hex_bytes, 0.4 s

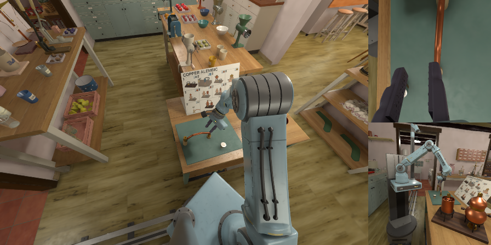R 137 607 358, -43 86 -27, -52 1 86, 28. Camera 1548, 0 84 54, 100 0 0

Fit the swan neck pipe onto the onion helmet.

97C90FA466A2804A7AA69
